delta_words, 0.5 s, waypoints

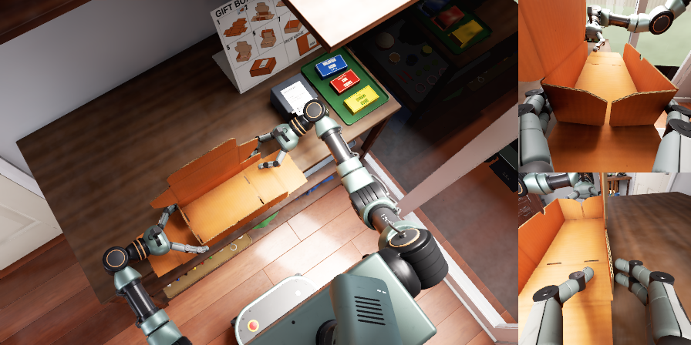R 4 1187 480, -75 45 -48, -53 0 85, 30, tips 0 -24 145, 12 22 146, -12 23 146. L -196 1185 271, 80 29 52, 55 -1 -84, 126, tips 0 89 137, 12 -78 143, -12 -79 143. Base. Camera 2089, 1 94 34, 100 -1 0

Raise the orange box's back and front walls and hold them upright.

R left 15 down 3 near 79 tipnear 4 cw 1 tipleft 7 open 1t500500500i500500500m500501500 L right 1 near 1 tipaway 0t500491506i500503502m500507504 B500500500
